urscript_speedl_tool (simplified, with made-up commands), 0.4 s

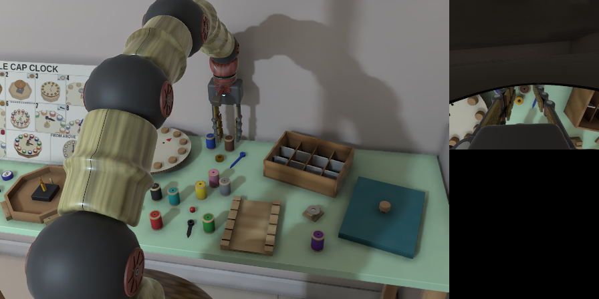R -31 786 1102, 0 100 0, 97 0 -24, 43. Base. Camera 843, -3 61 79, 100 5 0

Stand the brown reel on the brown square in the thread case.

speedl(in_tool([0.000, 0.001, 0.005, 0.00, -0.01, 0.00]), a=5)
rq_move(255)
set_base([0.000, 0.000, 0.000])
